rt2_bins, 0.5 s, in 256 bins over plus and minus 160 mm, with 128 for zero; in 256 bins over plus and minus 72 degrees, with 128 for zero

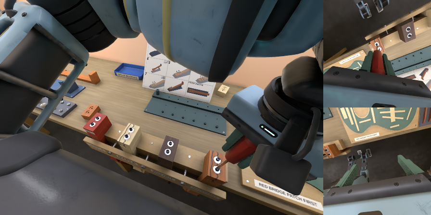R 292 -365 302, 0 0 -100, 0 -100 0, 110. L 318 -79 220, 0 1 -100, 63 77 1, 26. Base. Head 20 48. Camera 189 27 446, 63 23 -74, 34 -94 0

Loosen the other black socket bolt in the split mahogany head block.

0 128 128 128 128 128 128 0 128 128 128 128 129 26 255 128 128 128 128 128
